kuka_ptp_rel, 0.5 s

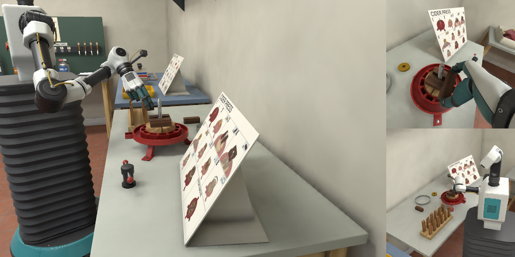R joints -11 45 131 1 -112 124, 339 -461 184, 39 -9 -92, -23 -97 0, 79, tips 15 1 125, 23 95 126, 6 95 126, -11 43 56, -22 42 50. Torso joints 370. Base. Camera -96 -1492 454, 51 80 -33, 84 -54 0

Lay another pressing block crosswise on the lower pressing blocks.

PTP_REL {A1 -3.81, A2 9.20, A3 -3.05, A4 8.57, A5 2.96, A6 10.91}
GRIP(64.1)
